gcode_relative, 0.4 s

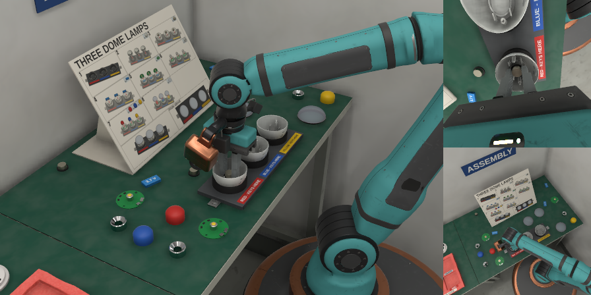R 258 215 849, 0 0 -100, -94 -33 0, 20. Camera -503 890 1612, 63 -54 -57, -65 -76 0

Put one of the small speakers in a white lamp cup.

G91 G1 X0.6 Y-0.2 Z-12.0 A0.0 B0.0 C0.0 S13.8
